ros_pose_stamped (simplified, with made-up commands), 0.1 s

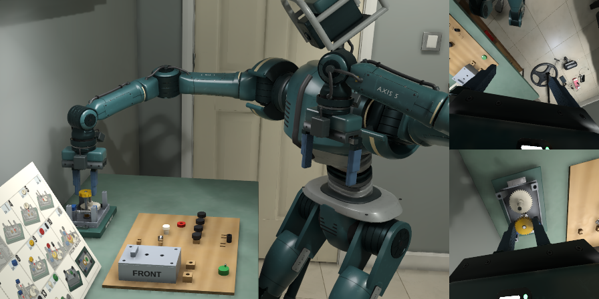R 559 -399 105, 0 -1 -100, -77 64 0, 34. L 307 249 314, 0 0 -100, 0 100 0, 110. Base. Camera 1094 943 671, -58 -76 -30, -80 59 3
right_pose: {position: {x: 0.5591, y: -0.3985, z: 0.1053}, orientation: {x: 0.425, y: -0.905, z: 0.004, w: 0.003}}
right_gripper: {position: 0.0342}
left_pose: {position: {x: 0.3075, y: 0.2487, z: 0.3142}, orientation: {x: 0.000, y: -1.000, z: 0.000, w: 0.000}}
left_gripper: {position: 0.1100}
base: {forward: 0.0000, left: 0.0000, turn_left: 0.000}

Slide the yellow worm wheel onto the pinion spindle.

right_pose: {position: {x: 0.5593, y: -0.3984, z: 0.0867}, orientation: {x: 0.425, y: -0.905, z: 0.004, w: 0.003}}
right_gripper: {position: 0.0003}
left_pose: {position: {x: 0.3076, y: 0.2486, z: 0.3141}, orientation: {x: 0.000, y: -1.000, z: 0.000, w: 0.000}}
base: {forward: -0.0001, left: -0.0002, turn_left: 0.000}
